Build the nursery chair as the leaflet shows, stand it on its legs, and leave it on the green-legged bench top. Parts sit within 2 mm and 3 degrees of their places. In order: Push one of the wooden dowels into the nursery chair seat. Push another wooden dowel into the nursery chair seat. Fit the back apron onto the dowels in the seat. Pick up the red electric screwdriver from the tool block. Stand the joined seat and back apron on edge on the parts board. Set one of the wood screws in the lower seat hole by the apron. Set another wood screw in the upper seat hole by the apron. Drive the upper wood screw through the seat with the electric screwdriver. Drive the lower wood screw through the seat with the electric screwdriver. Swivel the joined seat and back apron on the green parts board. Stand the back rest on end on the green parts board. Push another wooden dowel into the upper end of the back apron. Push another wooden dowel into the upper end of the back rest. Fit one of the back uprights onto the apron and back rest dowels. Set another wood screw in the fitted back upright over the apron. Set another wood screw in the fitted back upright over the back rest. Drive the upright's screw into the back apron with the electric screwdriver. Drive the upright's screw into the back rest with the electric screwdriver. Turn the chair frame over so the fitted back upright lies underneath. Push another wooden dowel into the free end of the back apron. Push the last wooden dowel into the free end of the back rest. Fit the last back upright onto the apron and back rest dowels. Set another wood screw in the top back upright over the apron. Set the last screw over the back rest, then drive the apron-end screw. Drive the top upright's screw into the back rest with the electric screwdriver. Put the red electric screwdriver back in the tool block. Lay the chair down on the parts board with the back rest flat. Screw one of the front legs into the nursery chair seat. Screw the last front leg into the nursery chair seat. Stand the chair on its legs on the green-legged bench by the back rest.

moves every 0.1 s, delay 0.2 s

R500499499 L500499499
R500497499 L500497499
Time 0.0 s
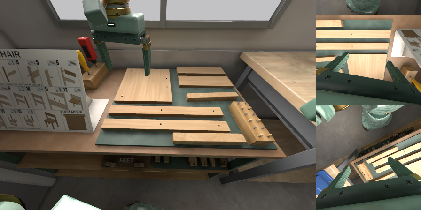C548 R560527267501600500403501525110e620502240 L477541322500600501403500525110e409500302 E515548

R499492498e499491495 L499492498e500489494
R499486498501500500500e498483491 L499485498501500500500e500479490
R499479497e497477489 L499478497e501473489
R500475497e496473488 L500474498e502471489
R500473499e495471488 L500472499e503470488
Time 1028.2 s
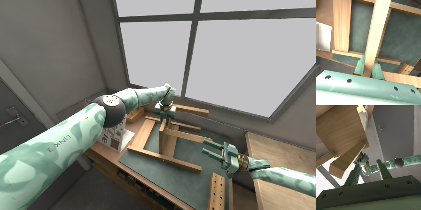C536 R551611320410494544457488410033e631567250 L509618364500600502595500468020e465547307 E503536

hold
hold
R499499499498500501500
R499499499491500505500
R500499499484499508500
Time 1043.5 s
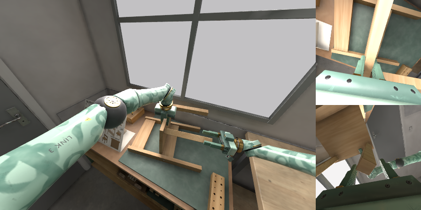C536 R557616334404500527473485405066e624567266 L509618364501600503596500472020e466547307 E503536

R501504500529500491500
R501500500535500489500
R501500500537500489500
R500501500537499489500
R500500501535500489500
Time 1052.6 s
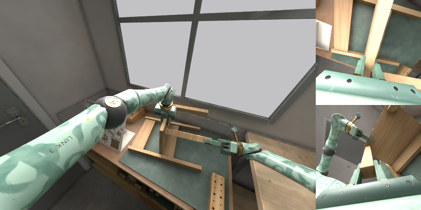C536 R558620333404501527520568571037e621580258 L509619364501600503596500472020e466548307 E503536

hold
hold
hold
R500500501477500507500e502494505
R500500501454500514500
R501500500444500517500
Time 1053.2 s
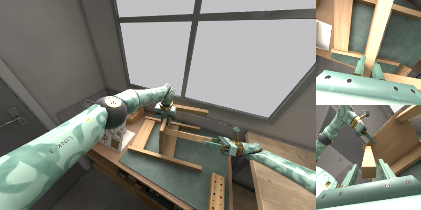C536 R558620333404501527523555580060e621581257 L509619365501600503596500472020e466548307 E503536

R501500500443500517500
R501500500443500517500
R500499501444500517500
R500500501444500516500e501489508
R500500500443500516500
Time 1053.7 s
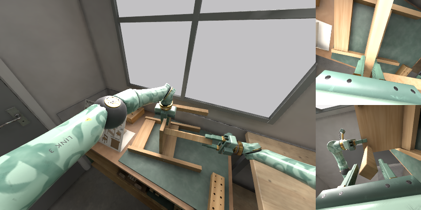C536 R558619333404501527499600494060e622577260 L509618364501600503596500472020e466547307 E503536

R501500500443500517500
R500500500443500517500
R500500501444500517500
R500500501443500517500e500490508
R500500501443500517500
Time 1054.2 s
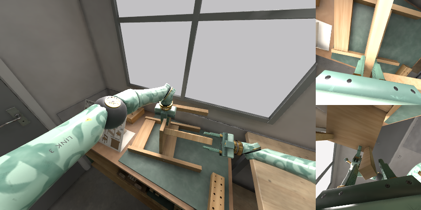C536 R558619333404501527476543413060e622573264 L509619364501600503596500472020e466548307 E503536

R500499501444500517500
R500500500444500517500
R500500500443500517500
R500500500443500517500e497489510
R500500501443500517500
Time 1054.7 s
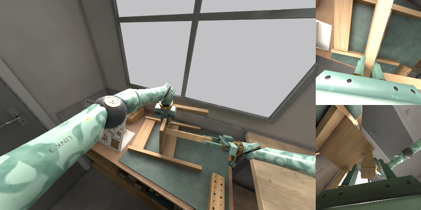C536 R558619333404501527478442422060e622568268 L509618364501600503596500472020e466547307 E503536

R500500501444500517500
R500500500444500517500
R500499500443500517500e499496504
R500500501447500516460e500500501
R500500500466500510460
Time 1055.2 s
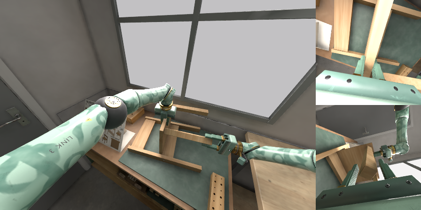C536 R558619333404501527502401513060e621564272 L509619364501600503596500472020e466548307 E503536

R500500500487500504460
R500499500498500501490
R500499501504500499490
R500499500523500493490
R500499500544500487500
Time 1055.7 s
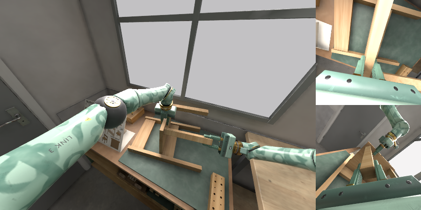C536 R558619333404501527513415551032e621563272 L509618364501600503596500472020e466547307 E503536

R500500500555500484500
R500500500556500483500
R500499500556500483500
R500500500556500483500
R500500500557500482500
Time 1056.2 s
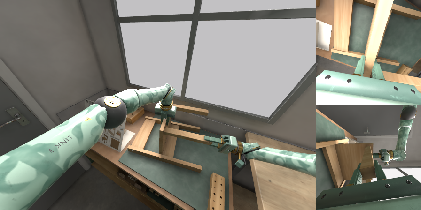C536 R558619333404501527491405471032e622567269 L509618364501600503596500472020e466547307 E503536

R500500500557500482500e500506495
R500500500556500483500
R500500500556500482500
R500500500556500482500
R500500500557500482500
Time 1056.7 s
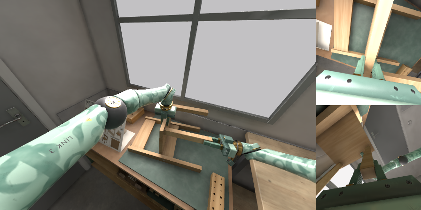C536 R558620334404500527473481406032e622572265 L509619364501600503596500472020e466548307 E503536

R500500500557500482500
R500500500556500482500
R500500499556500483500e501505495
R500500499556500483500
R500500500557500482500
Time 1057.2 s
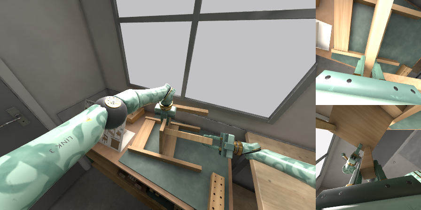C536 R558620334404500527483577439032e622576261 L509619364501600503596500472020e466548307 E503536

R500500499557500482500
R500500499556500483500
R500501499556500483500
R500500499557500483500
R500500499553500484528e498505496
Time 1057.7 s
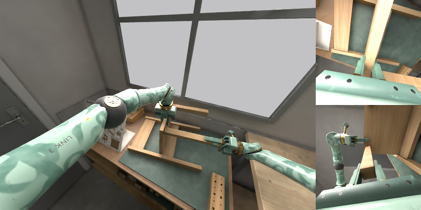C536 R558619333404501527511593535032e622580258 L509618364501600503596500472020e466547307 E503536

R500500499534500490500
R500501499513500496500
R500501500
hold
hold
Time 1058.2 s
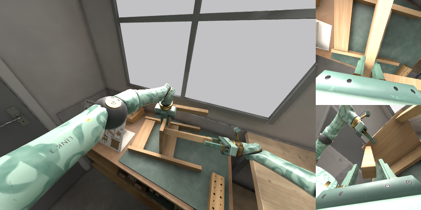C536 R558620333404501527524552582060e621583256 L509619365501600503596500472020e466548307 E503536

hold
R500500501477500507500
R500500501454500513500
R500500500444500516500
R501500500443500517500
R500499500443500517500
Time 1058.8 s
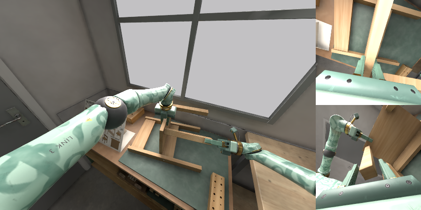C536 R558620334404501527516583553060e621582257 L509619364501600503596500472020e466548307 E503536

R500499501443500517500e503490507
R500500500444500517500
R501500501443500517500
R500500500443500516500
R500500500444500516500
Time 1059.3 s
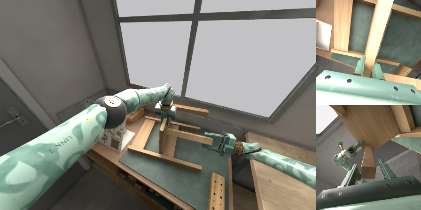C536 R558619333404500527488588455060e622577260 L509618364501600503596500472020e466547307 E503536

R500500500443500517500e500490508
R500499501443500517500
R500499501444500517500
R500500500444500517500
R501500500443500517500
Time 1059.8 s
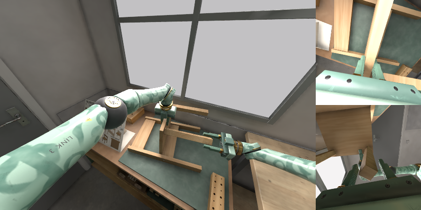C536 R558619334404501527473501404060e622573264 L509619364501600503596500472020e466548307 E503536

R500500501443500517500
R500500501443500517500e499490509
R500500500444500517500
R500499500444500517500
R500500500443500517500
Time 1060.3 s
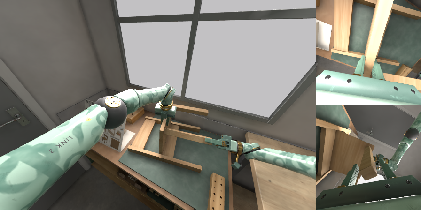C536 R558619333404501527486413453060e622569267 L509618364501600503596500472020e466547307 E503536

R500500501443500517500
R499500501447500516460e496490510
R500500500467500510460
R500499500487500504460
R500499501498500501490
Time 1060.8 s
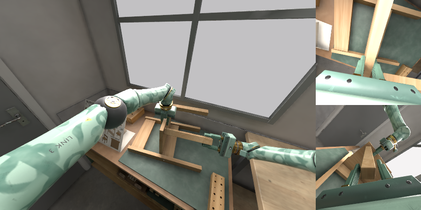C536 R558619333404501527512412547034e621564271 L509618364501600503596500472020e466548307 E503536

R501499501504500499490
R500499500524500493490
R500500500544500487500
R501500500555500484500
R501499500556499483500
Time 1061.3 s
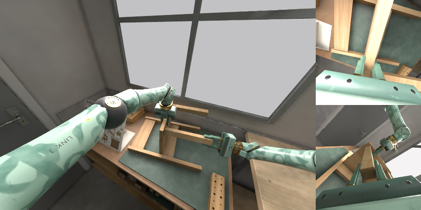C536 R558619333404501528508405531032e621564271 L509618364501600503596500472020e466548307 E503536

R501499500556500483500
R500500500556500483500
R501500500557500482500e501506495
R500500500557500482500
R500500500556500482500
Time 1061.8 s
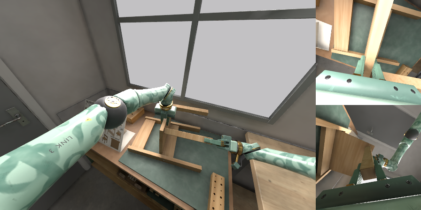C536 R558619333404500527481426435032e622569267 L509618364501600503596500472020e466548307 E503536

R500500500556500482500
R500500500556500482500
R500500500556500482500
R500500500557500482500
R500500499557500482500e501505495
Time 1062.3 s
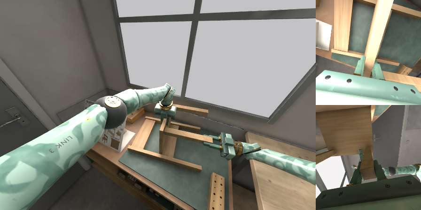C536 R558619334404500527474523406032e622574263 L509619364501600503596500472020e466548307 E503536

R500500499556500482500
R500500499556500483500
R500500499557500483500
R500500499556500483500
R500500499556500483500
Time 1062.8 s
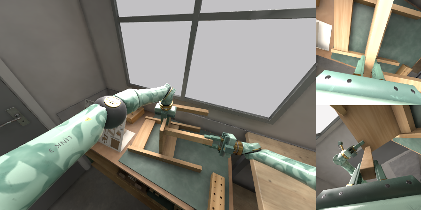C536 R558619334404500527494597475032e622578260 L509618364501600503596500472020e466547307 E503536

R500500499557500483500
R500501499556500483500e499505495
R500501499552500484528
R500501499534500490500
R500500499513500496500
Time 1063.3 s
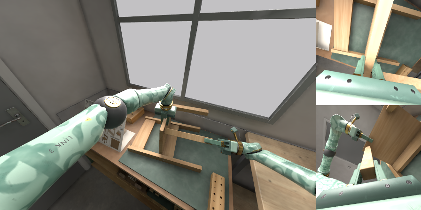C536 R558619334404501527520569569032e621582257 L509618364501600503596500472020e466547307 E503536

hold
hold
hold
R500500500477500507500
R500500500454500513500
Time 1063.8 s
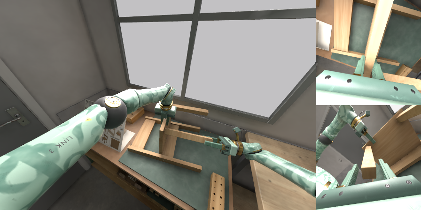C536 R558619333404501527524552582060e621583256 L509618364501600503596500472020e466547307 E503536

R500500501444500516500
R500500501444500517500
R500500500443500517500
R500500500443500517500e502490507
R500500500443501517500
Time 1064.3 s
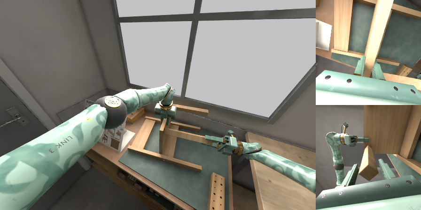C536 R558619333404501526505599515060e621580258 L509618364501600503596500472020e466547307 E503536

R501500501443501516500
R501500500443500516500
R500499500444500517500
R500499500444500517500
R500500501443500517500e500490509
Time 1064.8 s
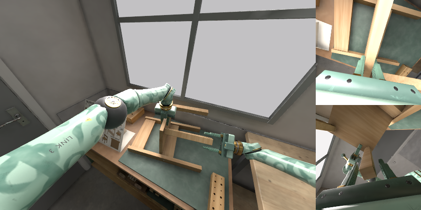C536 R558619333404501527479561424060e622576261 L509618364501600503596500472020e466548307 E503536

R500500501443500517500
R500500501444500517500
R500500500444500517500
R500499500443500517500
R500499500443500517500e499490508
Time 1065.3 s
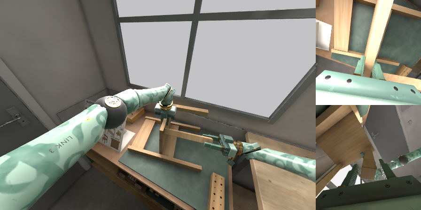C536 R558619333404501527475460412060e622571265 L509618364501600503596500472020e466548307 E503536

R500500500443500517500
R500500501444500517500
R500500500444500517500
R500500500444500517500e497490510
R500500500447500516460
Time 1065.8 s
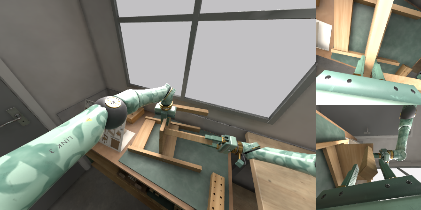C536 R558619334404501527497400492060e622567269 L509619364501600503596500472020e466548307 E503536

R500500501466500510460
R500500501487500504460
R500499501498500501468
R500499501504500499500
R500499501524500493500
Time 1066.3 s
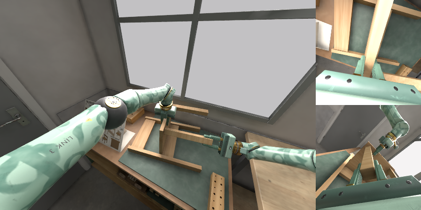C536 R558620333404501527514415551032e621564272 L509619365501600503596500472020e466548307 E503536

R500500501545500487500
R500500501556500483500
R500499501558500483500
R500499501558500483500
R500499501557500483500e501506495
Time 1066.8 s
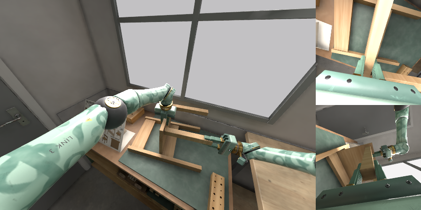C536 R558620333404501527497400492032e622566269 L509619365501600503596500472020e466548307 E503536

R500499500557500483500
R500499500557500482500
R500499500557500482500
R500499500557500483500
R500499500556500483500
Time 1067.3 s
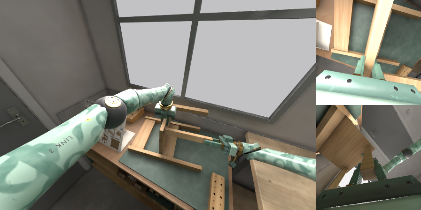C536 R558619333404500527475461411032e622571265 L509618364501600503596500472020e466547307 E503536

R500499500556500483500
R500500500557500483500
R499500499557500483500e500505495
R499499499556500483500
R499500499556500483500
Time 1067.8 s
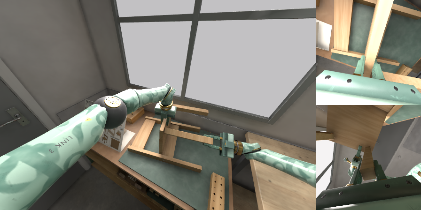C536 R558619334404500527479562425032e622576262 L509618364501600503596500472020e466547307 E503536

R499500499556500483500
R499500499556500483500
R499500499557500483500
R499501499557500483500
R499501499556500483500
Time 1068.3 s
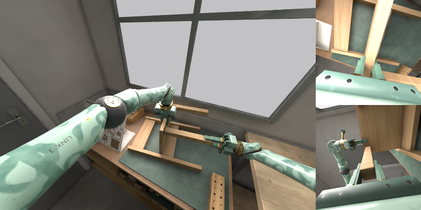C536 R558619334404501527505599516032e622579259 L509618364501600503596500472020e466547307 E503536

R499501499552500484528e499505496
R499501499534500489500
R499501499513500496500
R500500499502500499500
hold
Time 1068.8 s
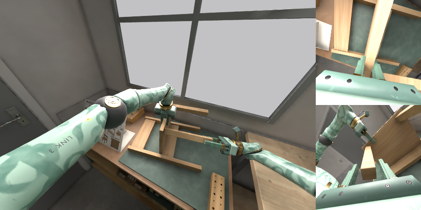C536 R558619334404501527524552582060e621583256 L509618364501600503596500472020e466547307 E503536

hold
hold
R500500501477500507500
R500500501454500514500
R500500500444500517500
R500500500443500517500
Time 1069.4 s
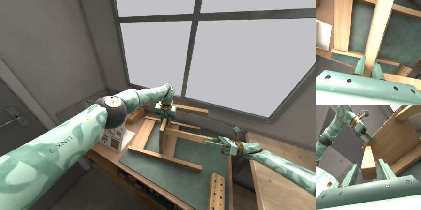C536 R558619333404501527522562575060e621582257 L509618364501600503596500472020e466547307 E503536

R501500500444500516500
R501500501443500516500e502489507
R500500500443501517500
R500500500443501517500
R500500500443500517500
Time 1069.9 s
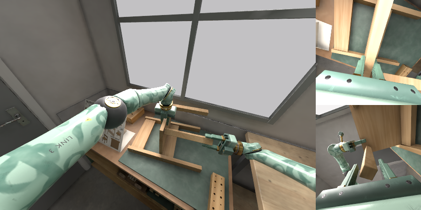C536 R558619333404501526497599484060e622578260 L509618364501600503596500472020e466548307 E503536

R501499501444500517500
R500499501444500517500
R500500500443500517500e501489508
R500500500443500517500
R500500501444500517500
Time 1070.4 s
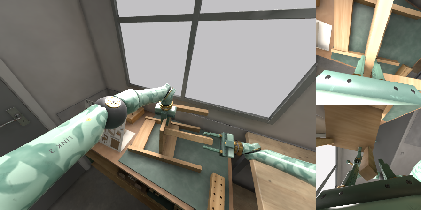C536 R558619333404500527475533409060e622575262 L509619364501600503596500472020e466548307 E503536

R500500500444500517500
R500500500443500517500
R500500500443500517500
R500499501444500517500e498490510
R500499501444500517500
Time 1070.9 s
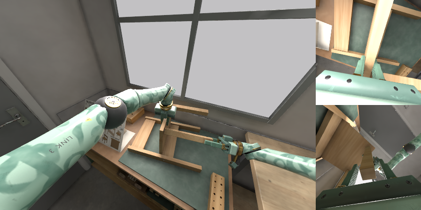C536 R558619333404501528479433429060e623570266 L509618364501600503596500472020e466548307 E503536

R500500501443500517500
R499500500444500518500
R500500500448500516460
R500500500466500510460
R500499500487500504460
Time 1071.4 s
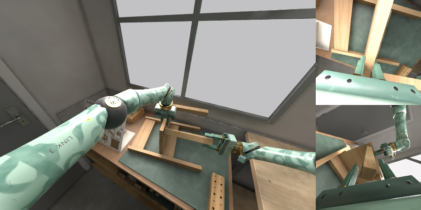C536 R558619333404501527506403523060e621565270 L509619364501600503596500472020e466548307 E503536

R500499500498500501469
R500499500504500499500
R500499500523500493500
R500500500544500487500e501505496
R500500500555500484500
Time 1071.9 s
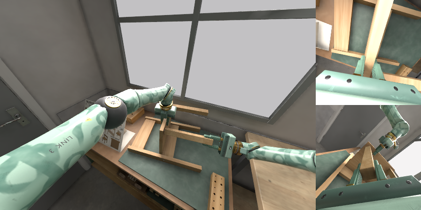C536 R558619333404501527513414549032e621564271 L509619364501600503596500472020e466548307 E503536

R500499500556500483500
R500499500557500483500
R500500500557499483500
R500500500556500483500
R500500500556500483500
